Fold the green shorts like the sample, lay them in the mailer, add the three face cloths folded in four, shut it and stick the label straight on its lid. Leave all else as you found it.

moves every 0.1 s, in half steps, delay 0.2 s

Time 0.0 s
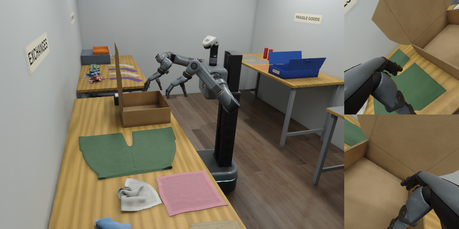C524 R463665738500600500401500489096t517487622i529606624m506607625r482607621e495623830 L507645644500600500599500511096t517513622i529394623m506393625r482393621e595659642

hold
L503494484498492502500
L508484459498480502500
L513478443496472504500
L512476439496468504500
L510476439496468504500
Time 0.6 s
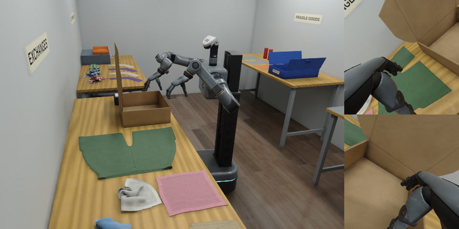C524 R463665738500600500401500489096t517487622i529606624m506607625r482607621e495623830 L508642636498600499597503523096t517513622i529394623m506393625r482393621e595659642

L510476439494470505500
L512476439494470505500
L513476441494470505500
L511476441496468504500
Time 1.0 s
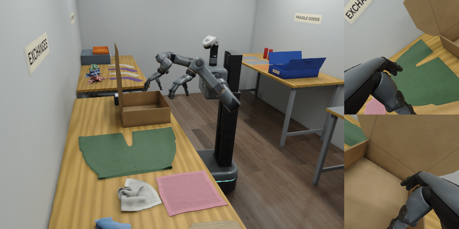C524 R463665738500600500401500489096t517487622i529606624m506607625r482607621e495623830 L511637622495600495589507546096t517513622i529394623m506393625r482393621e596656641

L510476439496468504500
L510478439494470505500e502478498
L511478441494470505500e502474498
L511476441494470505500e500474498
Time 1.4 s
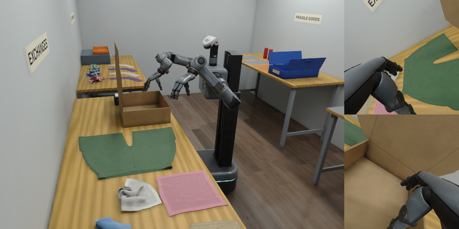C524 R463665738500600500401500489096t517487622i529606624m506607625r482607621e495623830 L513632608494599491575511565096t517513622i529394623m506393625r482393621e595651641

L510476439494470505500
L510478439496470504500
L511476441496470504500
L513476441494468505500
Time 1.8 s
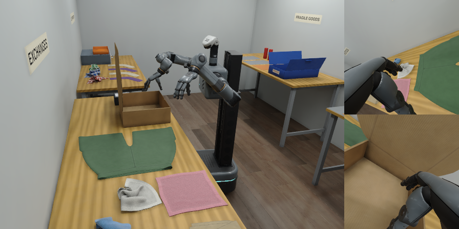C524 R463665738500600500401500489096t517487622i529606624m506607625r482607621e495623830 L516627595493599487558515580096t517513622i529394623m506393625r482393621e594645640

L510476439494468505500
L510476439494470505500
L511476441494470505500
L508482457496478502500
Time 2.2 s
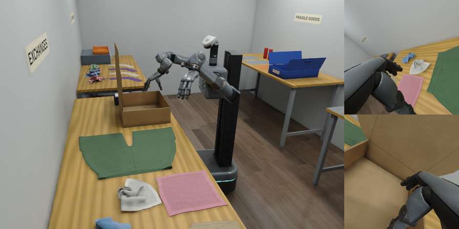C524 R463665738500600500401500489096t517487622i529606624m506607625r482607621e495623830 L518622581494598482536519591096t517513622i529394623m506393625r482393621e592638640

L504492482498490502500
hold
L500500502498500500500
hold
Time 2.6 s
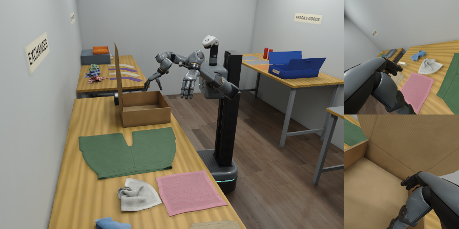C524 R463665738500600500401500489096t517487622i529606624m506607625r482607621e495623830 L519619575494598481526520594096t517513622i529394623m506393625r482393621e590635640

hold
L500500500
Le488510497
L502498500e473522494
L502500500e471526495
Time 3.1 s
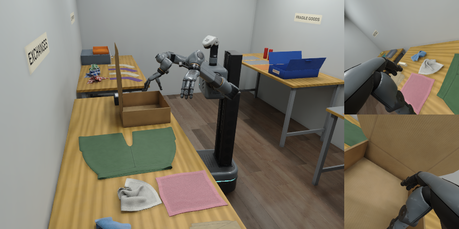C524 R463665738500600500401500489096t517487622i529606624m506607625r482607621e495623830 L519619575494598480526521594096t517513622i529394623m506393625r482393621e589636640

Le472528497
L502500500e463530495
Le461528496
L502498500e456526498
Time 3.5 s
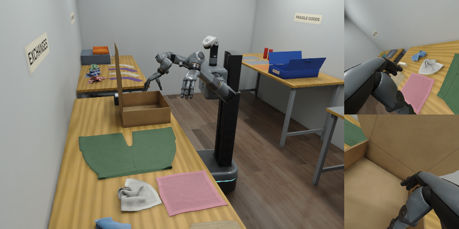C524 R463666738500600500401500489096t517487622i529606624m506607625r482607621e495624830 L519620575494598480527521594096t517513622i529394623m506393625r482393621e583642639

Le452532502
Le454524504
L500500500500498500500e454522506
L502500500e449522509
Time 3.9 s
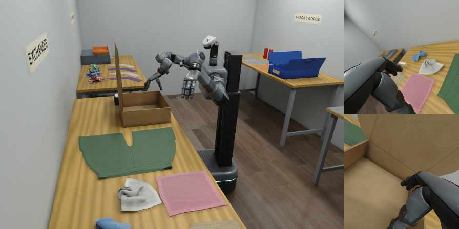C524 R463665738500600500401500489096t517487622i529606623m506607625r482607621e495623830 L519619575494598480527521594096t517513622i529394623m506393625r482393621e573648639

L502500500e447518511
Le449514513
L502500500e447512515
Le447510517
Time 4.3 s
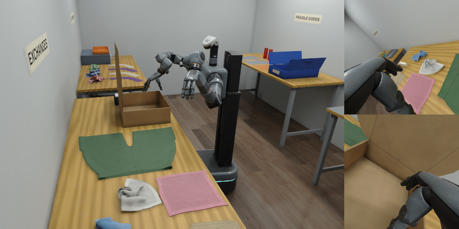C524 R463665738500600500401500489096t517487622i529606623m506607625r482607621e495623830 L519619575494598480526521594096t517513622i529394623m506393625r482393621e561652642

L500500500e448506519
Le448502521
L502500500e446498523
Le450494523
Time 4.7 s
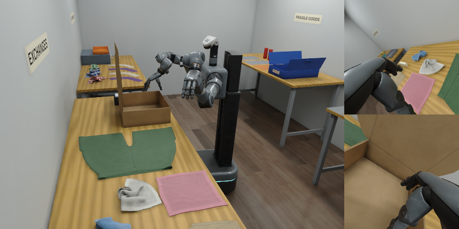C524 R463665738500600500401500489096t517487622i529606623m506607625r482607621e495623830 L519619575494598480527521594096t517513622i529394623m506393625r482393621e549654646

Le452492525
L500500500e450486527
Le454484526
L500502500e456484528
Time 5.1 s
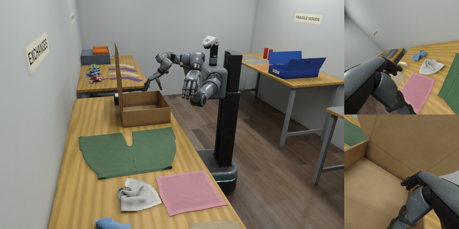C524 R463665738500600500401500489096t517487622i529606623m506607625r482607621e495623830 L519619575494598480527521594096t517513622i529394623m506393625r482393621e538652652

L502502500500500500500e455476530
Le459474530
Le463470530
Le465470531
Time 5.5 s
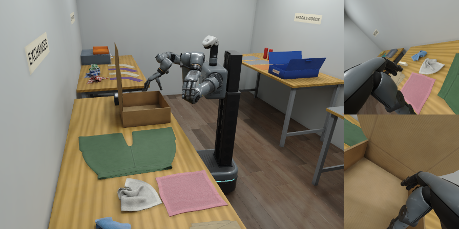C524 R463666738500600500401500489096t517487622i529606623m506607625r482607621e495623830 L519620575494598480527521594096t517513622i529394623m506393625r482393621e529647658

Re500500502 L500500500e467468531
Le471466531
L501502506500498500500e471470535
L509514533502492500500e469500537
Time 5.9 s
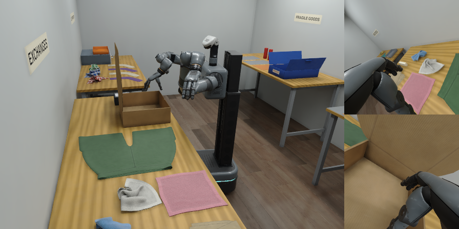C524 R463666738500600500401500489096t517487622i529606623m506607625r482607621e495623830 L519619575494598480527521594096t517513622i529394623m506393625r482393621e521640665

L518524563504486500500
L519528577506484499500
L520530581506482499500e472540549
L520530581508482497500
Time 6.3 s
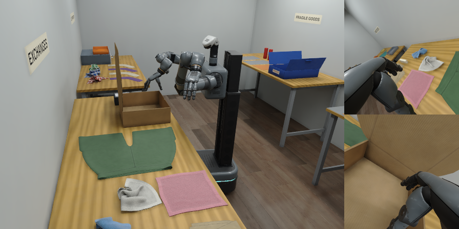C524 R463665738500600500401500489096t517487622i529606623m506607625r482607621e495623830 L522623584495598481520519596096t517513622i529394623m506393625r482393621e515644674

L519528579508484497500
L521528578506484499500e477526558
L521530578506482499500e478518564
L520530581508482499500e480516568
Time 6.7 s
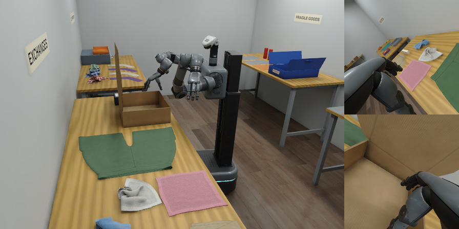C524 R463665738500600500401500489096t517487622i529606623m506607625r482607621e495623830 L526630601498599485508515598096t517513622i529394623m506393625r482393621e510652686

L519530579508484499500e486522564
L519530579508484499500
L519528573506484497500
L512518543504490498500
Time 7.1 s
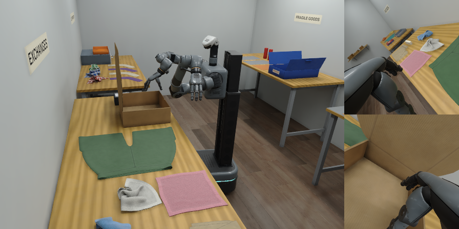C524 R463665738500600500401500489096t517487622i529606623m506607625r482607621e495623830 L531636619499599489495511599096t517513622i529394623m506393625r482393621e507657699

L503506516
L500500502
hold
hold
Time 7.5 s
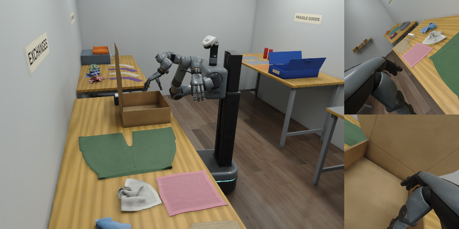C524 R463665738500600500401500489096t517487622i529606623m506607625r482607621e495623830 L533639627501600491489509599096t517513622i529394623m506393625r482393621e508661703

B500500504
B500500510
B500500518
B500500525
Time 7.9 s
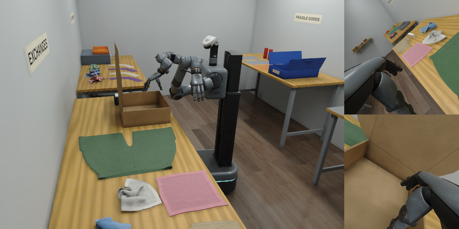C524 R463665737500600500401500488096t517487622i529606623m506607625r482607621e494623829 L534639627501600491489509599096t517513622i529394623m506393625r482393621e508660702

L504500498 B500500532
R502500498 B500500538
B500500544
B500500549
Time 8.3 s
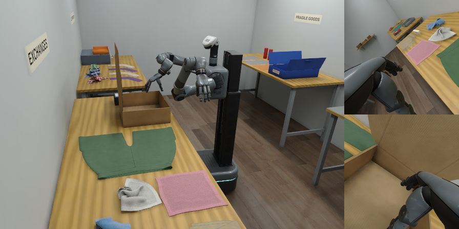C524 R466665727500600500402500480096t517487622i529606623m506607625r482607621e489623819 L546639622502600491481509598096t517513622i529394623m506393625r482393621e515660694

L502500498 B500500555
B500500560
R502498498 L502500500 B500500565
B500500569
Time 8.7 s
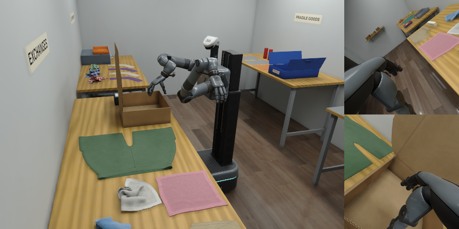C524 R475666707500600500406500465096t517487622i529606623m506607625r482607621e482623801 L570639616503600492466509593096t517513622i529394623m506393625r482393621e529660682

B500500573
B500500577
L502500500 B500500579
B500500581
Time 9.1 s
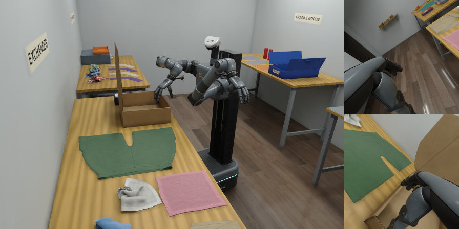C524 R491665683500600500416500446096t517487622i529606623m506607625r482607621e478623776 L603639615505600493447509584096t517513622i529394623m506393625r482393621e549660670

L502500502 B500500583
B500500584
B500500584
B500500584
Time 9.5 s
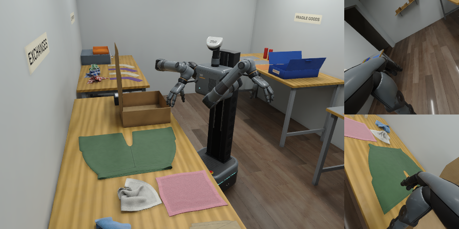C524 R515665660500600500432500427096t517487622i529606623m506607625r482607621e480623747 L641639622507600494427509568096t517513622i529394623m506393625r482393621e575660662

B500500583
B500500581
B500500579
B500500577
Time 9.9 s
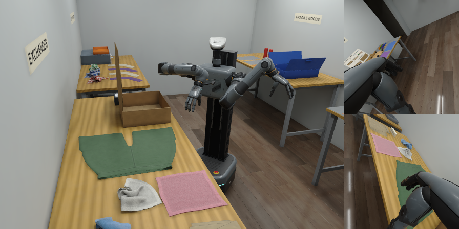C524 R545665644500600500453500412096t517487622i529606623m506607625r482607621e489623719 L677639639508600496413509548096t517513622i529394623m506393625r482393621e603660661

B500500573
B500500569
B500500564
B500500560
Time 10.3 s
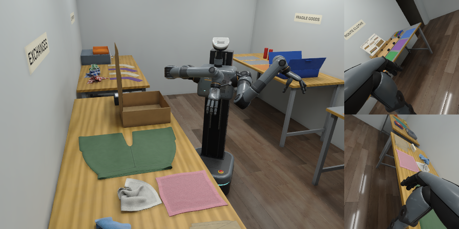C524 R575665636500600500474500403096t517487622i529606623m506607625r482607621e503623697 L704640662508600498404509526096t517513622i529394623m506393625r482393621e627660666

L498500500 B500500554
L498500498 B500500549
R498500500 B500500543
B500500537
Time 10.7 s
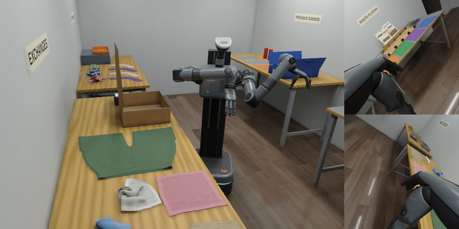C524 R599665635500600500492500400096t517487622i529606623m506607625r482607621e516623683 L722640683509600499401509509096t517513622i529394623m506393625r482393621e644660673

B500500530
R498500500 B500500523
L498498498 B500500516
R496500500 B500500509
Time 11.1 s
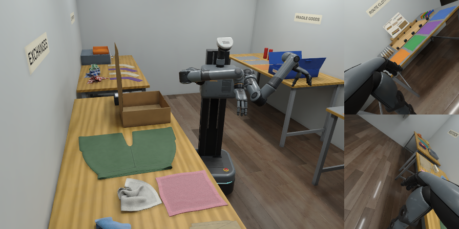C524 R613665637500600500503500400096t517487622i529606623m506607625r482607621e525623675 L730640697509600500400509498096t517513622i529394623m506393625r482393621e653660678

hold
B504500500
B511500500
B518500500
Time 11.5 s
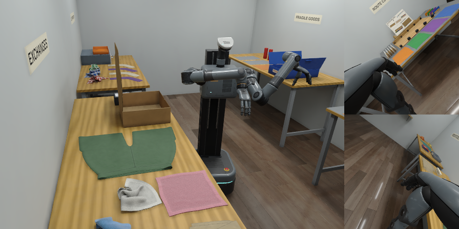C524 R616665637500600500505500400096t517487622i529606623m506607625r482607621e526623674 L732639700509600501400509496096t517513622i529394623m506393625r482393621e654660679

B524500500
B531500500
B537500500
B542500500
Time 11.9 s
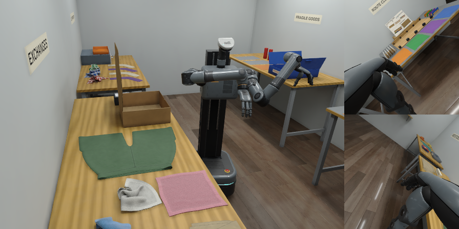C524 R617665629500600500505500400096t517487622i529606623m506607625r482607621e527623664 L732639692509600501400509496096t517513622i529394623m506393625r482393621e655660669

B547500500
B552500500
B557500500
B561500500
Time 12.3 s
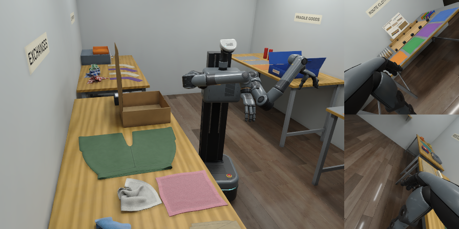C524 R618665609500600500505500400096t517487622i529606623m506607625r482607621e528623643 L733639672509600501400509496096t517513622i529394623m506393625r482393621e656660648

B564500500
B566500500
B568500500
B570500500
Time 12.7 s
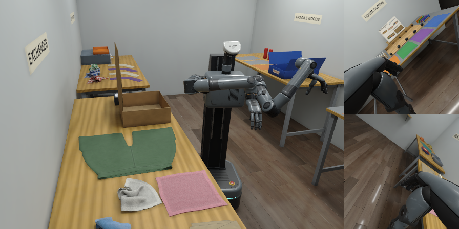C524 R619665582500600500505500400096t517487622i529606623m506607625r482607621e529623615 L734639645509600501400509496096t517513622i529394623m506393625r482393621e657660620

B571500500
B571500500
B570500500
B569500500
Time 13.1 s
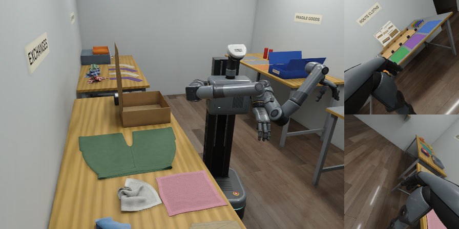C524 R620665551500600500505500400096t517487622i529606623m506607625r482607621e531623584 L736639614509600501400509496096t517513622i529394623m506393625r482393621e659660589

B567500500
B565500500
B562500500
B559500500
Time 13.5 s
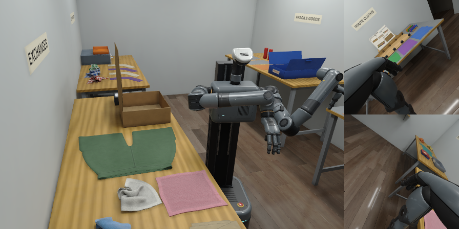C524 R622666520500600500505500400096t517487622i529606623m506607625r482607621e532623554 L737639583509600501400509496096t517513622i529394623m506393625r482393621e660660559

B555500500
B550500501
B545500501
B540500500
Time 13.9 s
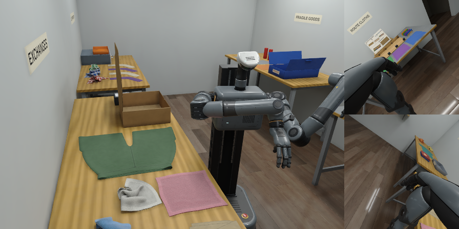C524 R623666495500600500505500400096t517487622i529606623m506607625r482607621e533623529 L738639558509600501400509496096t517513622i529394623m506393625r482393621e661660534

B534500500
B527500500
B521500500
L498498504498500500500 B515500500
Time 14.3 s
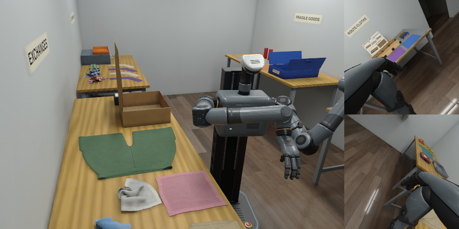C524 R624666478500600500505500400096t517487622i529606623m506607625r482607621e534623514 L739640541509600501400509495096t517513622i529394623m506393625r482393621e662660519

B508500500
B502500499
B500500494
B500500486
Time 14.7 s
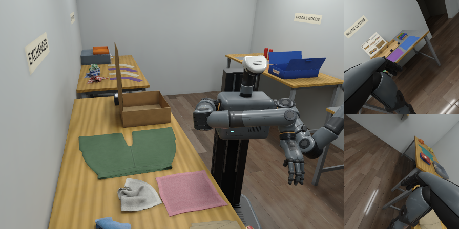C524 R624666472500600500505500400096t517487622i529606623m506607625r482607621e534623510 L739639535509600500400509495096t517513622i529394623m506393625r482393621e662660515

L500500500 B500500477
L498500496 B500500470
R496500498 B500500464
B500500457
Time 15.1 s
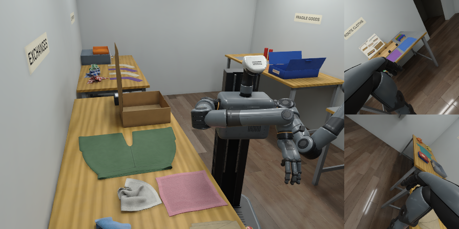C524 R618665472500600500501500400096t517487622i529606623m506607625r482607621e529623514 L736640529509600500400509500096t517513622i529394623m506393625r482393621e656660511

L498500500 B500500451
B500500446
R498500500 B500500441
R498500500 B500500435
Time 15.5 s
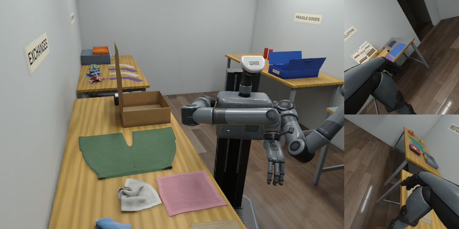C524 R599665471500600500487500401096t517487622i529606623m506607625r482607621e516623525 L724640511508600498401509514096t517513622i529394623m506393625r482393621e642660504

L500498500 B500500430
L498498500 B500500426
B500500423
B500500421
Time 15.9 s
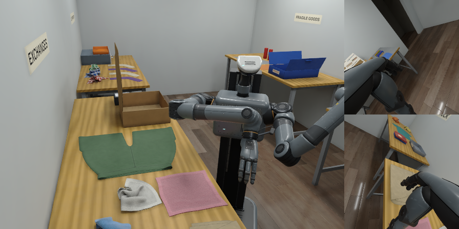C524 R572665474500600500467500406096t517487622i529606623m506607625r482607621e501623545 L703639488508600497406509533096t517513622i529394623m506393625r482393621e620660498

B500500419
B500500417
B500500416
R498500502 B500500416
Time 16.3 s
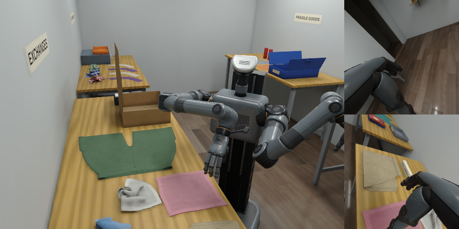C524 R542666484500600500445500416096t517487622i529606623m506607625r482607621e490623571 L672639467507600495417509555096t517513622i529394623m506393625r482393621e594660496

B500500417
B500500419
B500500421
R502498500 B500500424
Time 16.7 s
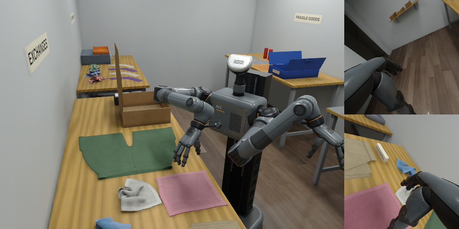C524 R513666503500600500426500433096t517487622i529606623m506607625r482607621e485623600 L635639454506600493433509574096t517513622i529394623m506393625r482393621e567660502

B500500428
B500500432
B500500436
B500500441
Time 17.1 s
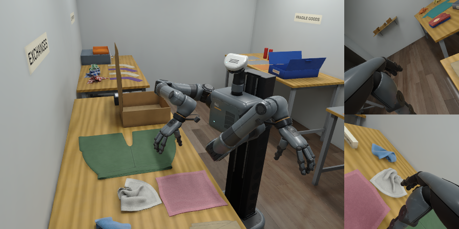C524 R492665526500600500413500451096t517487622i529606623m506607625r482607621e487623626 L600639450504600492452509587096t517513622i529394623m506393625r482393621e545660512

L502500500 B500500447
B500500454
R502500498 B500500460
B500500467
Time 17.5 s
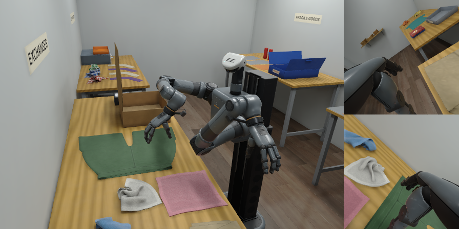C524 R480665546500600500405500467096t517487622i529606623m506607625r482607621e492623645 L573639453503600492468509594096t517513622i529394623m506393625r482393621e530660522

B500500474
L502500500 B500500481
B500500488
R502500498 L504500498
